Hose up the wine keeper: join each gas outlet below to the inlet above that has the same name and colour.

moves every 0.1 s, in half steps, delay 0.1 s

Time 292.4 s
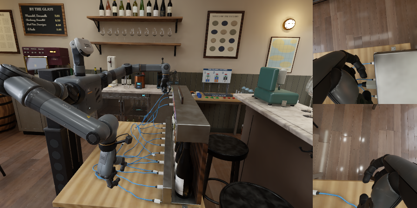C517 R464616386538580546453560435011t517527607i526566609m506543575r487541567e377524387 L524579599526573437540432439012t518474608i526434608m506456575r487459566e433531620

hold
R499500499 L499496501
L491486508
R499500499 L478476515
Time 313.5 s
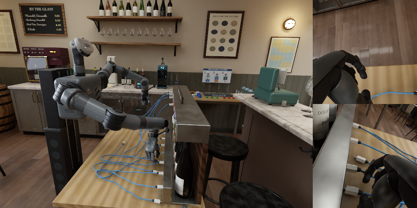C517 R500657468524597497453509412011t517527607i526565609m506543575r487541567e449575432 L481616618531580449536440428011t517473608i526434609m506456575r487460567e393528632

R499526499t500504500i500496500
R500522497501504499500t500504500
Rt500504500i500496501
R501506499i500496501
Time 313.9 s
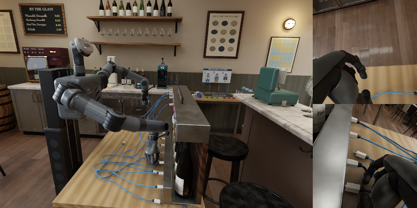C517 R499661468524597496451509413005t517530607i525561608m506543575r487541567e448577433 L481616618531580449536440428011t517473608i526434609m506456575r487460567e393528632

Rt500502500i500496501
Rt500503500i500495500
Rt500503500i500495500
Rt500504500i500495500
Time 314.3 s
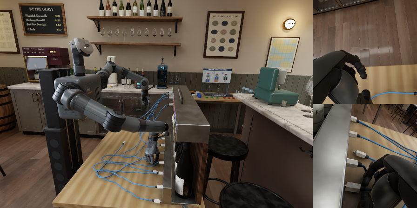C517 R499661468524597496450509414000t517533608i525556609m506543575r487541567e448577433 L481616618531580449536440428011t517473608i526434609m506456575r487460567e393528632

R503502500t500499500i500499500
Rt501505498i500495497m500500499r500500499 L501500499
R503500500t501510495i499491494m500500497r500500497
R500482500t502514493i499488492
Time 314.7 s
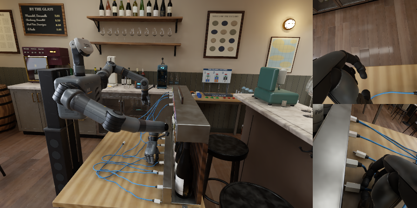C517 R499661468524597496450509414000t517535607i525553608m506543574r487541566e448577433 L481616618531580449536440428011t517473608i526434609m506456575r487460567e393528632

R494460500m500500497r500500497
R479440501m500500497r500500497
R460426501t502508497i499493496m500500497r500500497e499458460
R443412506506500500500t502506498i499494497m500500497r500500497e502430455
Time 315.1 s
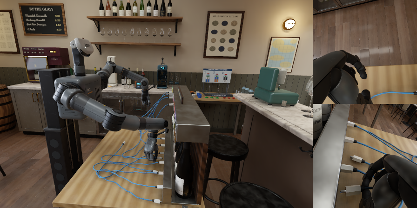C517 R496652468524597497451510414000t516537606i524552607m506544570r487541562e448571427 L481616618531580449536440428011t517473608i526434609m506456575r487460567e393528632

R432404512511500500500t502507497i499493496m500500497r500500497e500406453
R429398517517500501500t503509496i499491495m500500497e489414450
R431396523523500501500t503511495i499490494m500500497r500501497e481426453
R437394526524500499500t503512494i499489493m500500497e478434455
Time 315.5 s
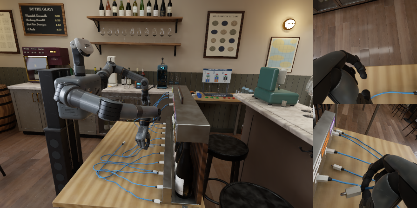C517 R482631472526596507451519415000t516536607i524552608m506544567r487541559e446553416 L481616618531580449536440428011t517473608i526434609m506456575r487460567e393528632

R442394532525500501500m500501498e474444464
R453394544527498500500m500501498r500501499
R465396554527498500500i499490494
R483398567528500501500
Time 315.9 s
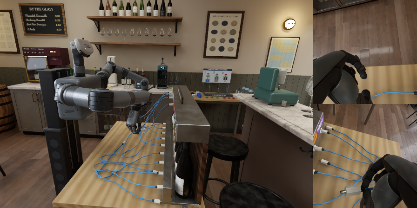C517 R471607480527593525453536420000t515538606i524550607m506545564r487542557e441543410 L481615618531580449536440428011t517473608i526434609m506456575r487460567e393529632

R497406576528500501500
R511414585528500498500t504511495
R524422590526500498500
R537432596524500499500i499490494
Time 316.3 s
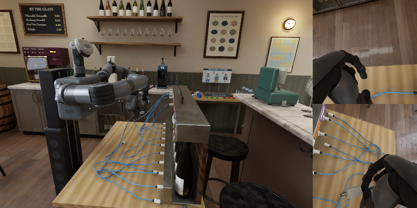C517 R471587498527586544453552429000t515538606i524550607m506545563r486542556e446539417 L481615618531580449536440428011t517473608i526434609m506456575r487460567e393529632

R550444598523500498500
R564464593520500498500
R579480591514500498500
R583496578507500499500
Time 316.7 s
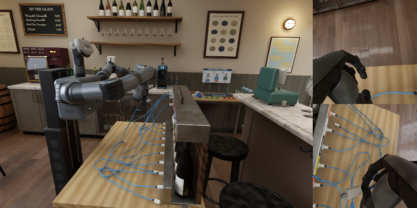C517 R485576522528578557453562438000t515538606i524550607m506545563r486542556e453537433 L481616618531580449536440428011t517473608i526434609m506456575r487460567e393529632

R581504561
R569510539
R553512522
R531510507
